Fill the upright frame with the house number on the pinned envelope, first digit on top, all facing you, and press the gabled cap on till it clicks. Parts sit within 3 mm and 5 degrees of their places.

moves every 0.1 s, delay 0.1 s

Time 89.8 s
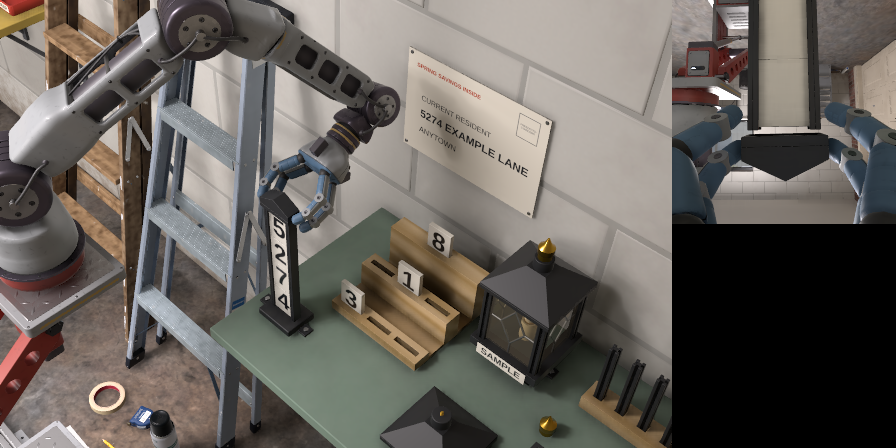C544 R476771541437547439570501429071t518456647i518544647m482545647r482456647e443684558

R500506500
R500504500
R500503500
hold
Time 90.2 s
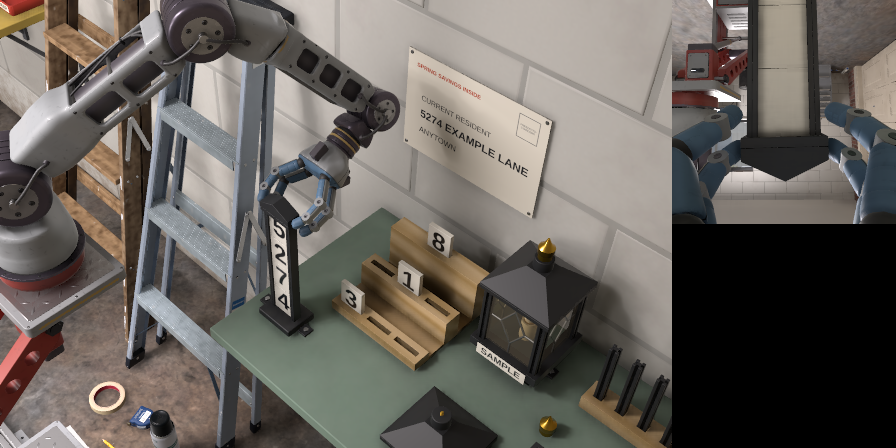C544 R476773540437547438570501429071t518456647i518544647m482544647r482456647e444686559

Rm500490499
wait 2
Rt500496500i500504500m500494500r500506500
Rt500493500i500507500m500498500r500502500
Rm500499500r500501500
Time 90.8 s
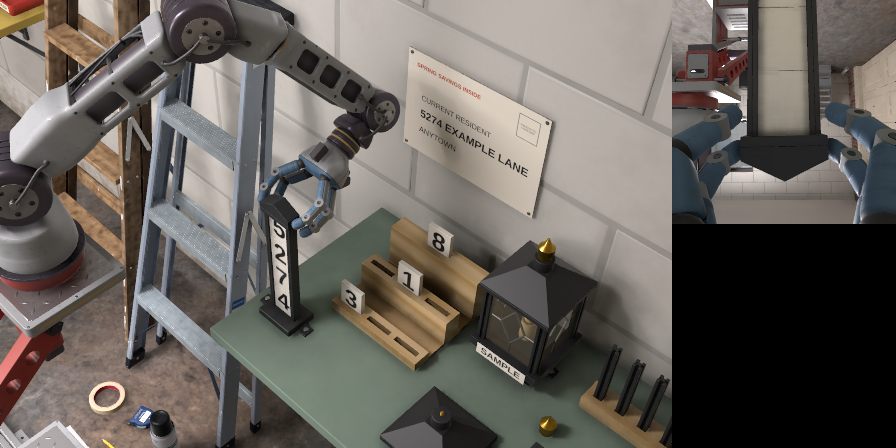C544 R476774540437547438570501429073t518455647i518544647m482544647r482456647e444686559

Rm500500501r500500501
Rm500501500r500499500
Rm500502500r500499500
Rm500502500r500498500
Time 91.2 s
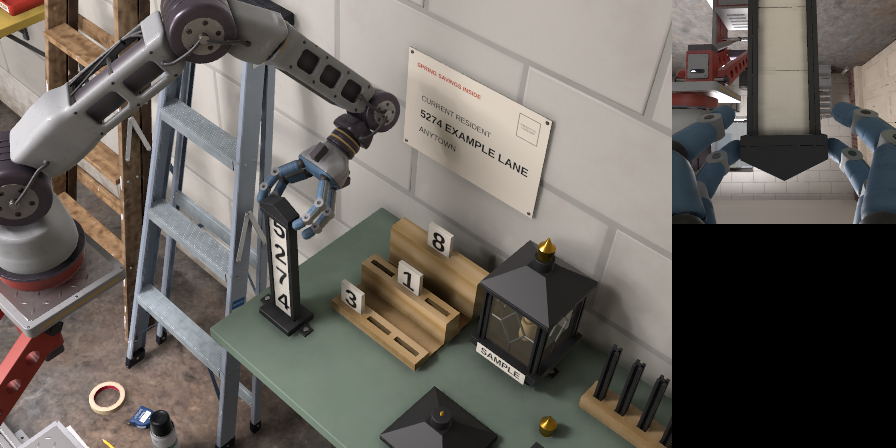C544 R476774540437547438570501429084t518450647i518550647m482546647r482454647e444686559

Rm500504500r500497500
Rr500496500
hold
hold
Rm500501500
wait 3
R501494501504500495500
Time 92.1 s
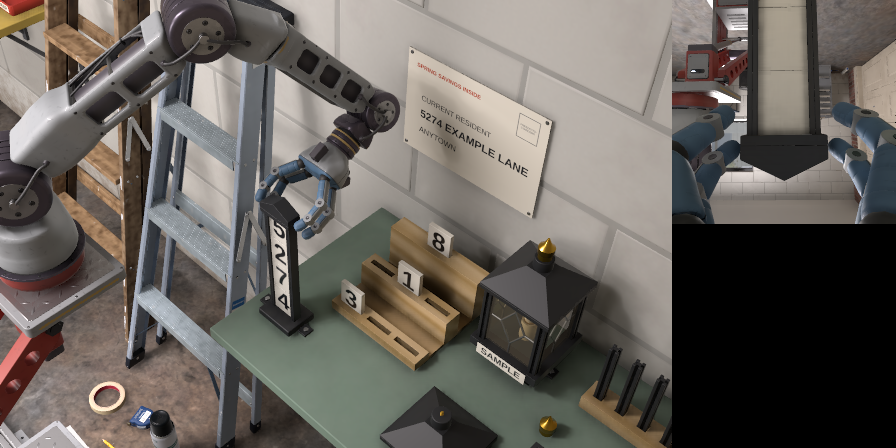C544 R476774540437547438570501429085t518450647i518550647m482550647r482450647e444686559

R501488501509500490500
R500484501512500488500
R501486502512500488500
R500490502508500492500
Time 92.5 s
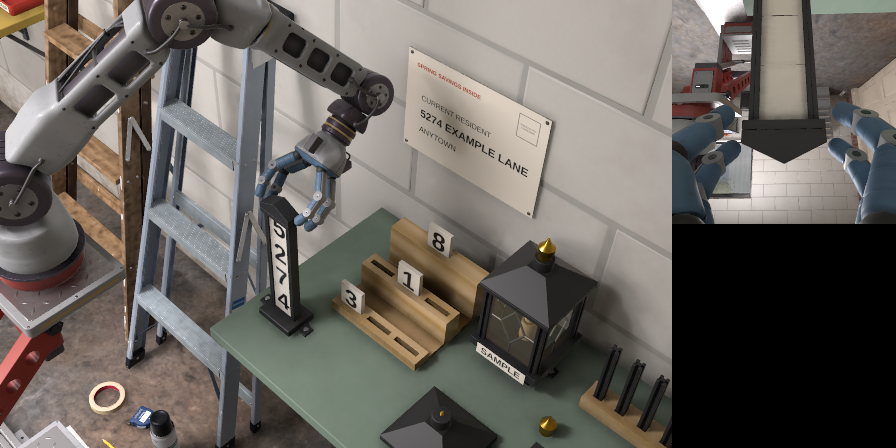C544 R476769541445563446570500429085t518450647i518550647m482550647r482450647e438678556

hold
hold
hold
R500498500t500502500i500498500m500499500r500501500
Rt500506500i500495500m500496500r500505500
